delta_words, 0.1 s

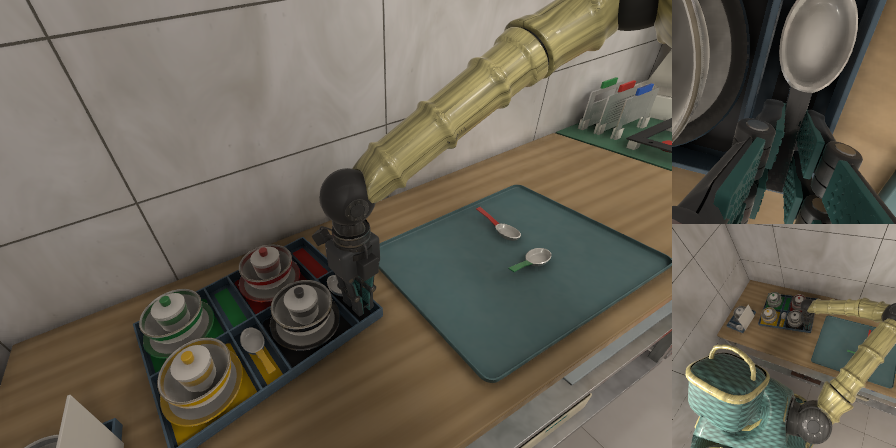R -15 519 454, -1 100 0, 81 1 58, 12. Base. Camera 559, -6 59 80, 99 11 0

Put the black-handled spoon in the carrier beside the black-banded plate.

R down 5 tipaway 0 close 12 B500500500
